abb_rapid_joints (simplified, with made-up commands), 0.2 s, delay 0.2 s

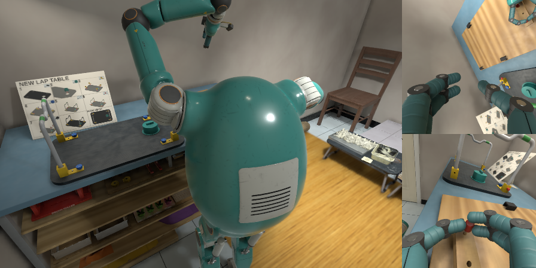R joints 54 63 -60 95 -28 47 152, 438 -82 904, -5 96 -29, 92 15 36, 5, tips 0 -13 130, 12 6 129, -12 11 131. L joints 135 44 -61 110 -97 106 -107, 416 -3 1304, 76 -1 -65, -61 34 -71, 27, tips 0 23 145, 12 -21 147, -12 -21 147. Torso joints 467. Base. Camera -564 287 1466, 81 -22 -54, -26 -96 -1
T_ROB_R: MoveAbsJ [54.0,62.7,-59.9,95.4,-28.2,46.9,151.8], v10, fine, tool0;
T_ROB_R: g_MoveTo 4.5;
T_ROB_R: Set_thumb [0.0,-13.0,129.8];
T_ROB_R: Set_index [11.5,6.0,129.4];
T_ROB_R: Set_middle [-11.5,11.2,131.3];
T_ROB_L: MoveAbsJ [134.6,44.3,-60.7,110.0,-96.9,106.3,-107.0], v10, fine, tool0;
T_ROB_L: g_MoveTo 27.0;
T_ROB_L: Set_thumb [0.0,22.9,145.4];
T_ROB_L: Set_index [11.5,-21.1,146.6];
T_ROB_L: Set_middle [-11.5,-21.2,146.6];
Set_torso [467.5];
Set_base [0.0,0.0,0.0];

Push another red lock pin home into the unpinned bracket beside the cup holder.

T_ROB_R: MoveAbsJ [55.6,64.6,-59.6,97.9,-27.7,46.3,154.0], v60, fine, tool0;
T_ROB_R: g_MoveTo 0.0;
T_ROB_R: Set_thumb [0.0,-10.2,128.0];
T_ROB_R: Set_index [11.5,6.3,129.6];
T_ROB_R: Set_middle [-11.5,6.7,128.8];
T_ROB_L: Set_index [11.5,-20.8,146.5];
T_ROB_L: Set_middle [-11.5,-21.0,146.6];
